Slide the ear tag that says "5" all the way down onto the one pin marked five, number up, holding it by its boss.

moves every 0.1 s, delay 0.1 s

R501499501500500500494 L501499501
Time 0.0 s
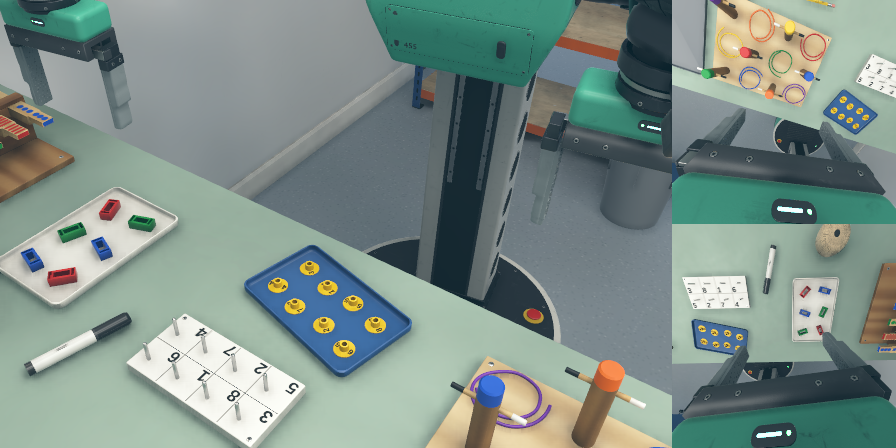C540 R430594417500600500410500544110e408553507 L559586353500600500411500545110e643545390

R507501500499500500500
R516504498498500501490
R527508496496500502500
R537512495495500503488
R545516494494500503500
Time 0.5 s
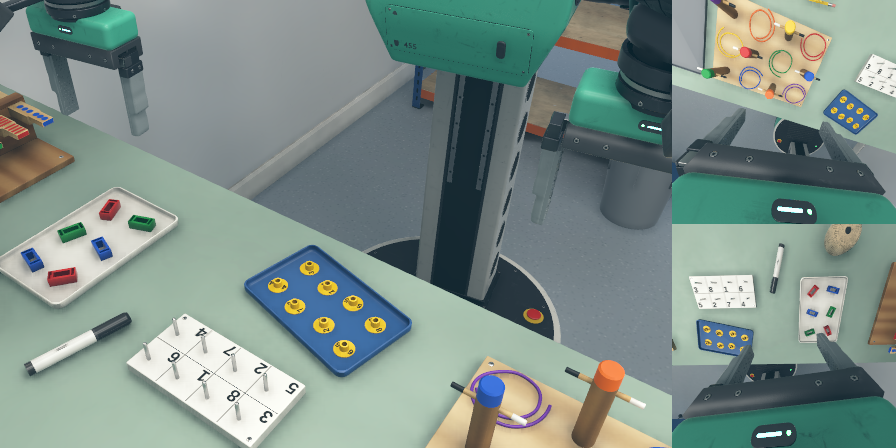C540 R436596416498600497410500544094e408553506 L559586353500600500411500545110e643545390

R549518493493500503488
R549519493492500503500e509501479
R549520493493500503488e511500476
R549520493493500503500
R549522493493500503488
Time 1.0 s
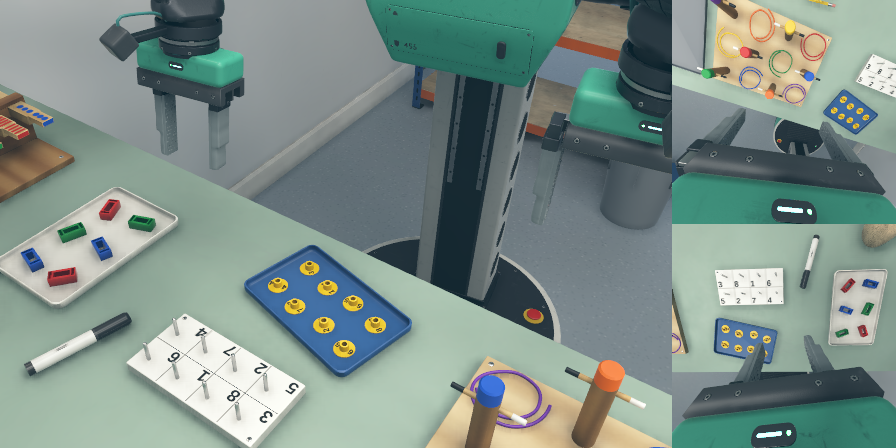C540 R461606411492598485410499544058e412554496 L559586353500600500411500545110e643545390

R547524493492500503500
R546525493492500503488
R545528493493500502500
R543530494493500503493
R540533494493500503500
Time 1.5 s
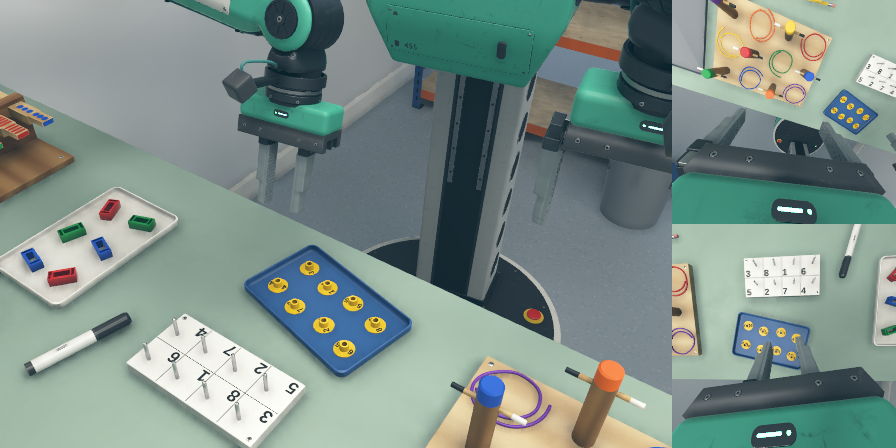C540 R488622406485595471410500545027e421558479 L559586353500600500411500545110e643545390

R538535495493500503500e525516469
R532538496493500503500e525519472
R527542496492500503500
R519540497493500502500
R510533499495500502500
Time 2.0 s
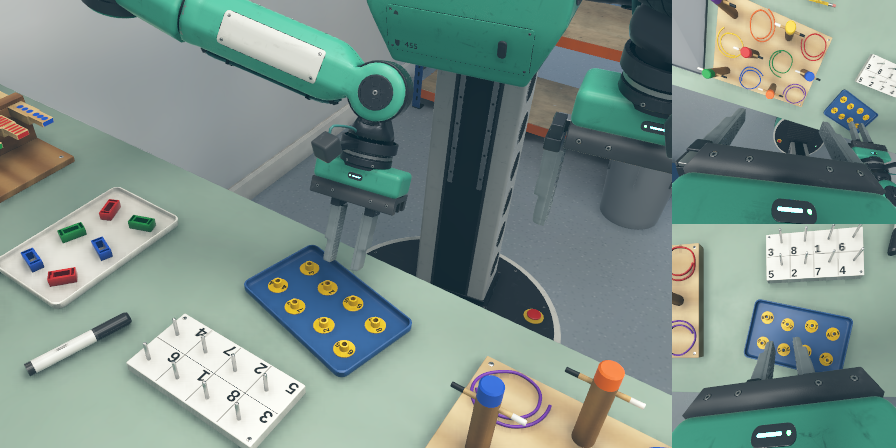C540 R506643402479589459411500545027e434568463 L559586353500600500411500545110e643545390

R503522500497500502500
R501512501498499501500
R500505502
hold
R499500501
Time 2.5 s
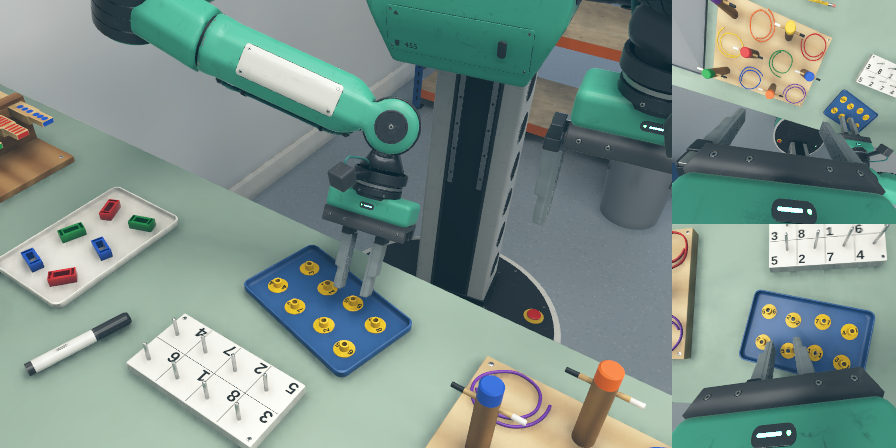C540 R508652402478587455410500544027e438575459 L559586353500600500411500545110e643545390

hold
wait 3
R499498502
hold
R499498502
hold
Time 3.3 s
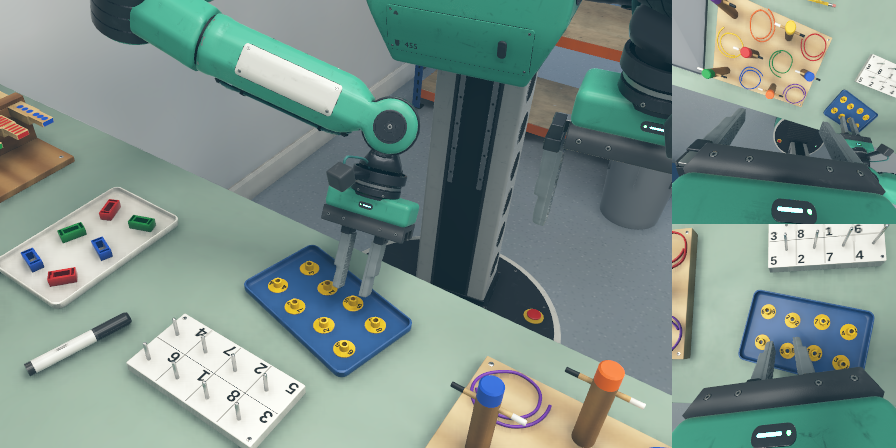C540 R508652402478587455410500544027e438575459 L559586353500600500411500545110e643545390

hold
R500505504
R501511506
R501513505
R500511503
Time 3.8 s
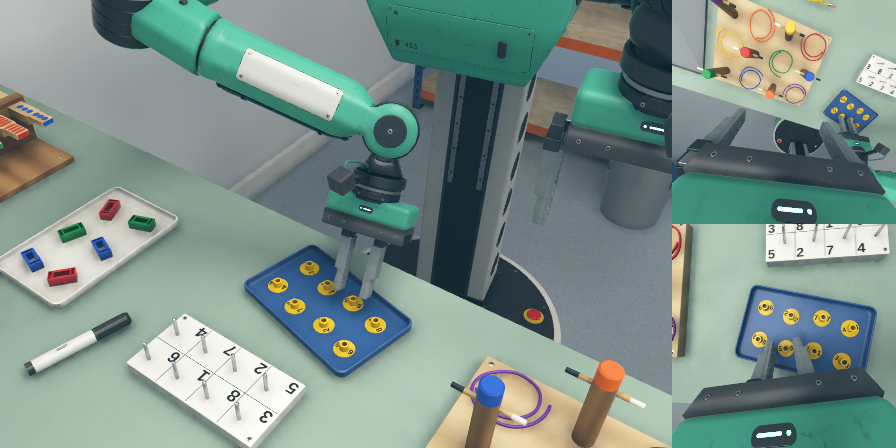C540 R508654403478587455410500544027e438576460 L559586353500600500411500545110e643545390

R499509502
R499506502
hold
hold
R500499501499500500494
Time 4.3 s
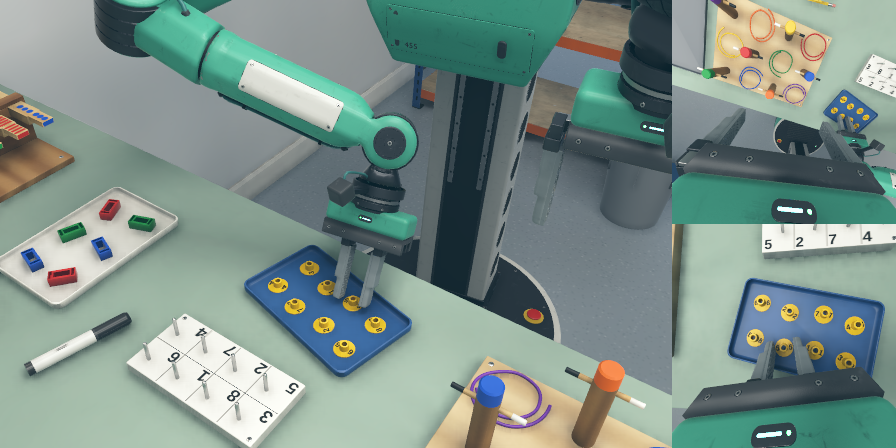C540 R508658404478587455410500544027e438579459 L559586353500600500411500545110e643545390

hold
R500499501
hold
R500499501500500500479
hold
hold
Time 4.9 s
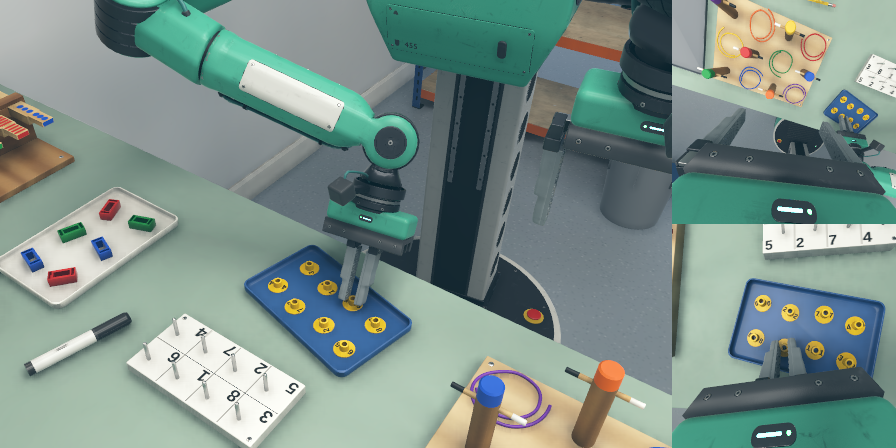C540 R508658404478586455410500544012e438579459 L559586353500600500411500545110e643545390

R499499501
R499498501
R499494501
R500488501
R499478500
R498472499
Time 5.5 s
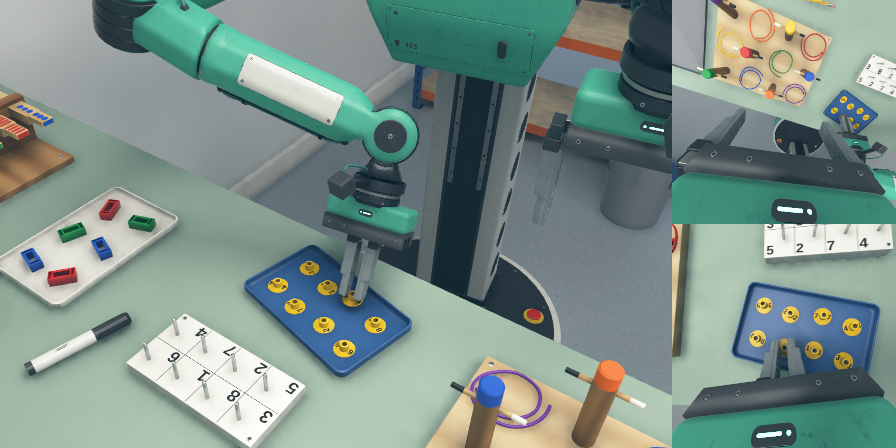C540 R508655403478586455410500544011e438578459 L559586353500600500411500545110e643545390

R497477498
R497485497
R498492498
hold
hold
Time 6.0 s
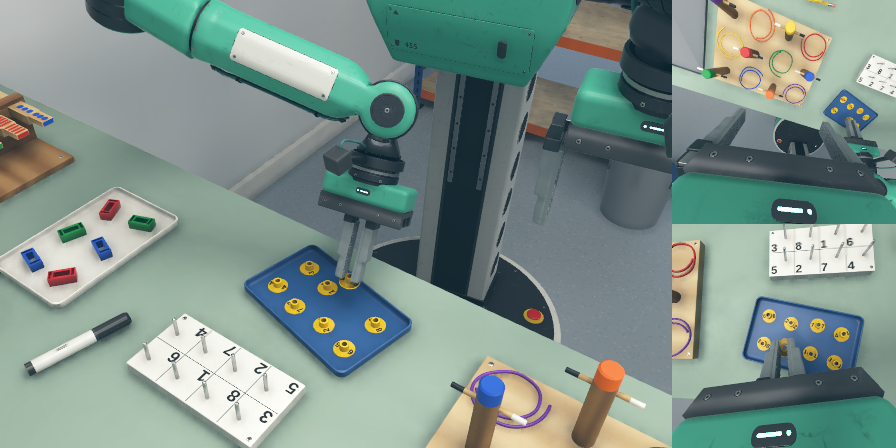C540 R507646402478586455410500544011e437572461 L559586353500600500411500545110e643545390

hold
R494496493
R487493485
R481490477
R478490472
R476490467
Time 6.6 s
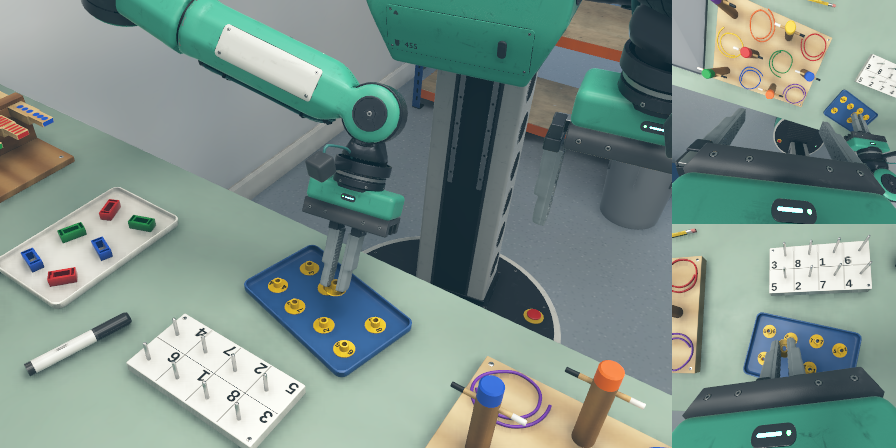C540 R501644394478587455410500544011e435570462 L559586353500600500411500545110e643545390

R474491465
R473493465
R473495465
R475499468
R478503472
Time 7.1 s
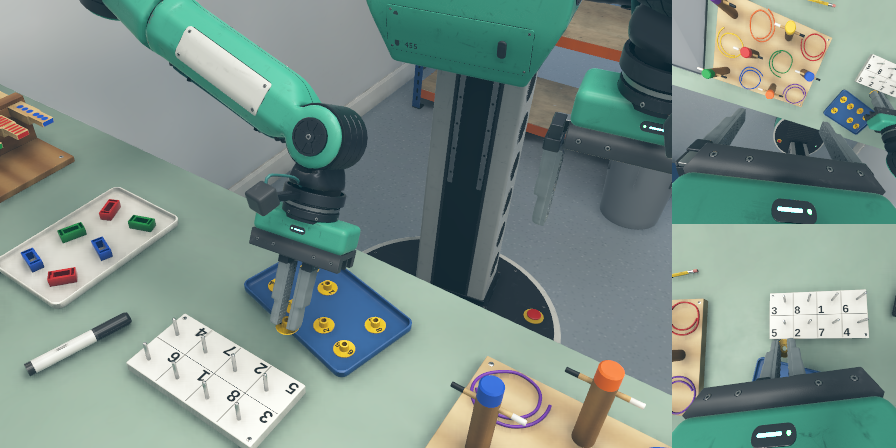C540 R487640375478587455410500544011e434569463 L559586353500600500411500545110e643545390

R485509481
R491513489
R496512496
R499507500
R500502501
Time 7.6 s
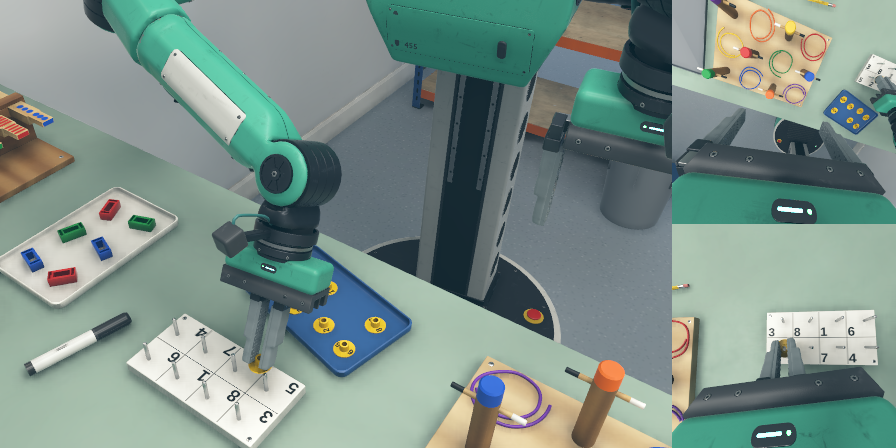C540 R481646367478586455410500544011e436573461 L559586353500600500411500545110e643545390

hold
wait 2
R502501500
R503502498
R502503499
R501504501
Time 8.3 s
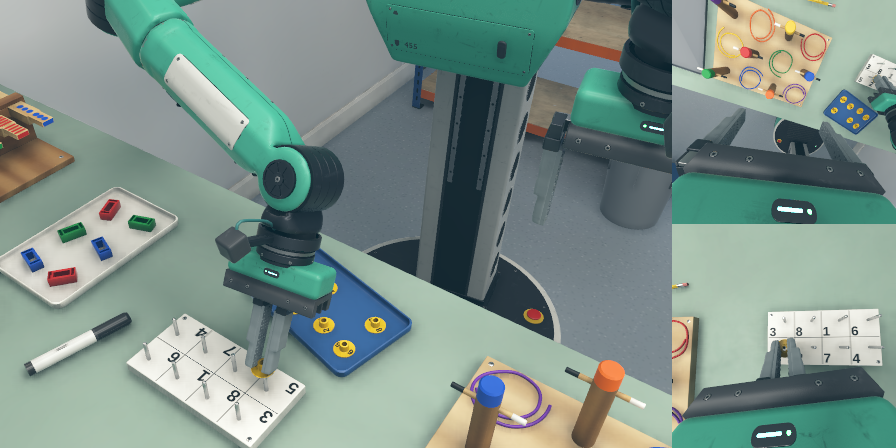C540 R482647367478586455410500544011e437573461 L559586353500600500411500545110e643545390

R500506501
R500506501
R500507501
R500508502
R500509502
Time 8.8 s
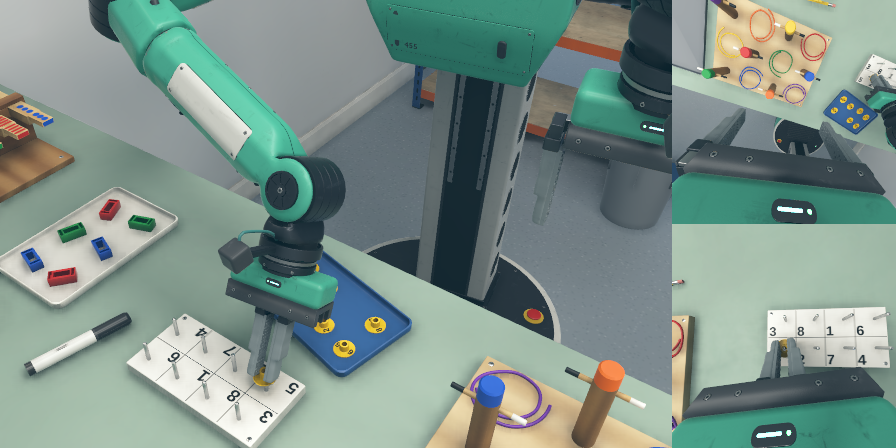C540 R482650366478586455410500544011e437575460 L559586353500600500411500545110e643545390

R500509501
R500508501
R500507501
R499505502
R499503502
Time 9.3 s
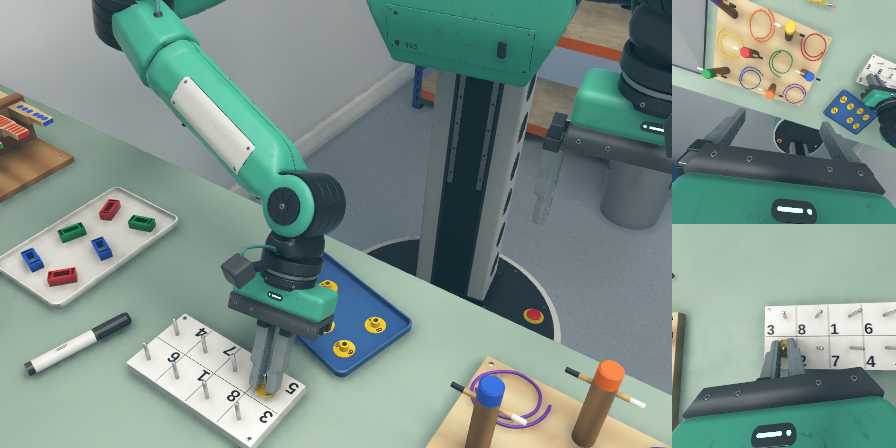C540 R482655366478586455410500544011e438578460 L559586353500600500411500545110e643545390

hold
R500501501
hold
hold
R500501501500500499519
hold
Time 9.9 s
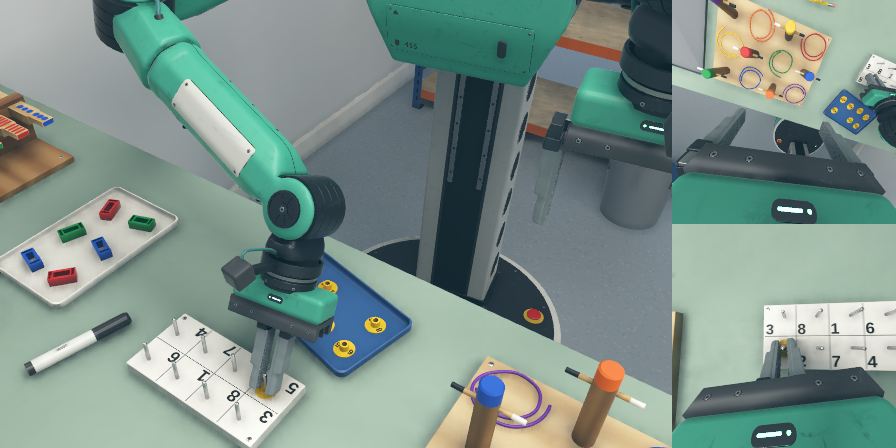C540 R482656366478586455410500544011e438579460 L559586353500600500411500545110e643545390

hold
hold
R499497502
R499491502
R499482502
R500473503
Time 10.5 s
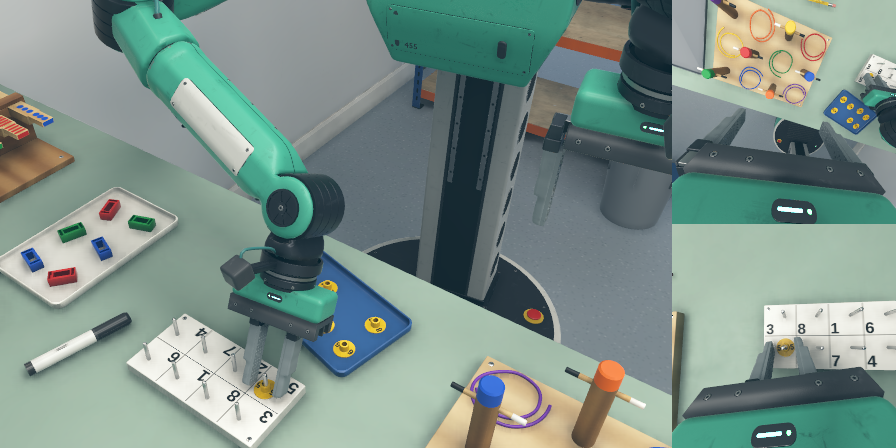C540 R482655366478587455410500544030e437578460 L559587353500600500411500545110e643545390

R501467506
R501463510
R501463513
R502464515
R502469515
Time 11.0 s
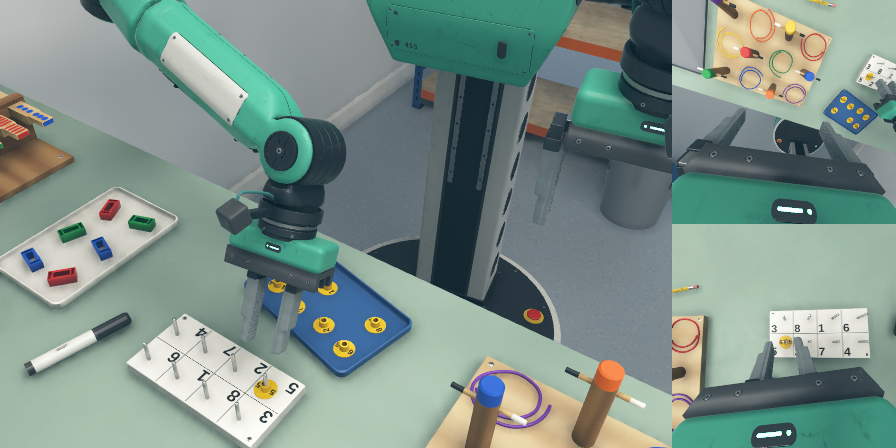C540 R483638370478586455410501544030e434569463 L559586353500600500411500545110e643545390

R502477514
R502486510
R500493505
hold
hold
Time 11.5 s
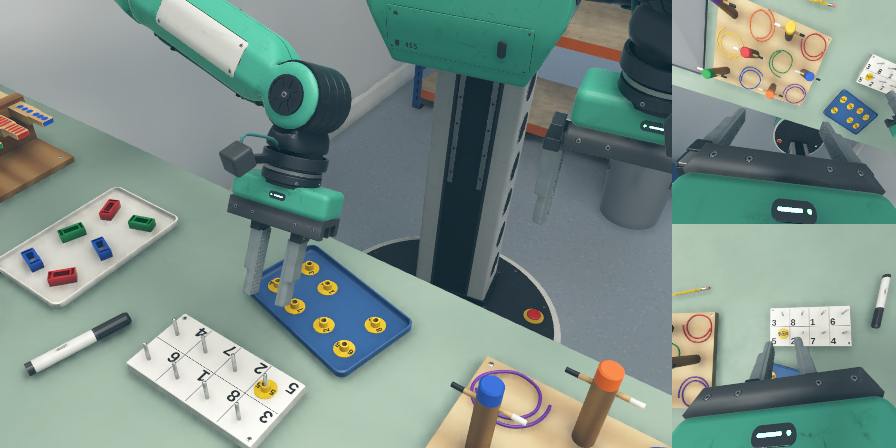C540 R484628375478586455410500544030e431562466 L559586353500600500411500545110e643545390

hold
hold
hold
hold
hold
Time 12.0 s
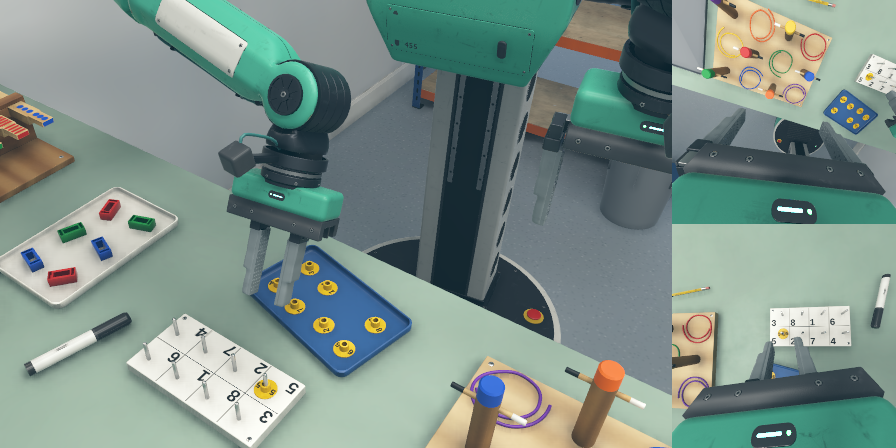C540 R484628375478587455410500544030e432562466 L559586353500600500411500545110e643545390

hold
hold
hold
hold
hold
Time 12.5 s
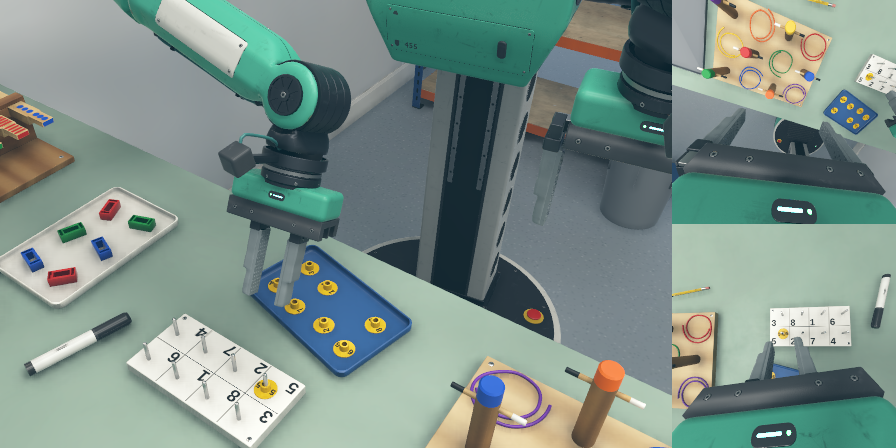C540 R484628375478587455410500544030e432562466 L559586353500600500411500545110e643545390

done
